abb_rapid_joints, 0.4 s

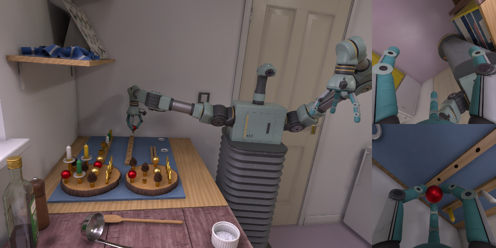R joints 144 78 42 69 46 108 54, -170 -743 111, 0 -1 -100, 51 -86 1, 32, tips 0 -24 146, 21 13 146, -20 11 146. L joints 142 29 -104 82 -100 139 -88, 421 165 417, 0 0 -100, 0 -100 0, 142, tips 0 82 147, 71 -41 147, -71 -41 147. Torso joints 344. Base. Camera 1285 -412 568, -96 1 -27, -1 100 8
T_ROB_R: MoveAbsJ [144.1,77.6,41.5,69.2,45.5,107.6,53.7], vmax, fine, tool0;
T_ROB_R: g_MoveTo 32.1;
T_ROB_R: Set_thumb [0.0,-24.3,146.3];
T_ROB_R: Set_index [21.3,12.7,146.5];
T_ROB_R: Set_middle [-20.0,11.4,146.1];
T_ROB_L: MoveAbsJ [141.7,28.6,-103.5,81.6,-100.1,139.2,-88.5], vmax, fine, tool0;
T_ROB_L: g_MoveTo 142.1;
T_ROB_L: Set_thumb [0.0,82.0,146.6];
T_ROB_L: Set_index [71.1,-41.1,146.5];
T_ROB_L: Set_middle [-71.1,-41.0,146.5];
Set_torso [343.9];
Set_base [0.0,0.0,0.0];

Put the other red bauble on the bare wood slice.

T_ROB_R: MoveAbsJ [134.3,56.3,63.7,92.7,39.9,92.4,51.6], vmax, fine, tool0;
T_ROB_R: g_MoveTo 16.9;
T_ROB_R: Set_thumb [0.0,-4.8,137.8];
T_ROB_R: Set_index [-2.2,-2.8,133.0];
T_ROB_R: Set_middle [2.5,-1.1,133.6];
T_ROB_L: MoveAbsJ [141.8,28.6,-103.4,81.7,-100.0,139.2,-88.3], vmax, fine, tool0;
Set_base [0.0,0.1,0.0];
